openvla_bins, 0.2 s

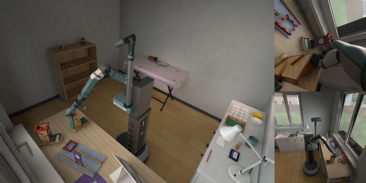R -665 237 1471, -40 60 69, -62 38 -69, 1, tips 14 36 125, 20 52 126, 4 53 125. Base. Camera 1284, 8 -82 -56

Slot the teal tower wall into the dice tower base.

131 129 129 128 128 128 0 128 128 128 128 128 128 128 128 128 128 128 128
